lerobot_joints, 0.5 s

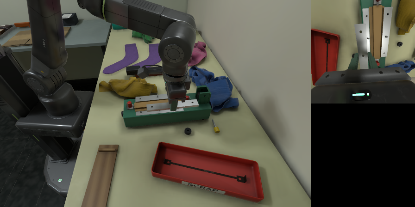R joints 10 38 66 8 78 -23, 599 -130 131, -2 14 -99, -20 97 14, 28. Torso joints 329. Base. Camera 597 -527 529, -10 70 -71, 99 10 -4
{"j1.pos": 9.8, "j2.pos": 38.1, "j3.pos": 66.0, "j4.pos": 7.7, "j5.pos": 78.4, "j6.pos": -23.3, "grip.pos": 25, "t1.pos": 329.0, "forward.pos": 0.0, "left.pos": 0.0, "turn_left.pos": 0.0}

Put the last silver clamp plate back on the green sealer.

{"j1.pos": 8.6, "j2.pos": 33.4, "j3.pos": 77.2, "j4.pos": 8.0, "j5.pos": 72.1, "j6.pos": -22.9, "grip.pos": 22, "t1.pos": 329.0, "forward.pos": 0.0, "left.pos": 0.0, "turn_left.pos": 0.0}
